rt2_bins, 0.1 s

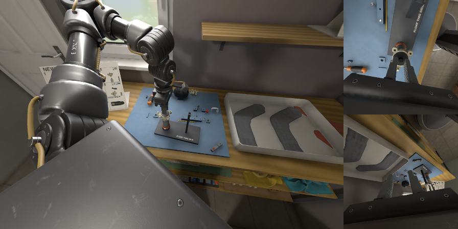R 541 -244 1098, 6 55 -83, -99 11 0, 38. L 373 319 993, 0 0 -100, -90 -43 0, 18. Base. Head 41 50. Camera 109 51 1400, 49 42 -76, 65 -76 0

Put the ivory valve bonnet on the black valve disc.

0 128 128 128 128 128 128 168 130 127 133 126 128 140 214 128 128 128 128 128
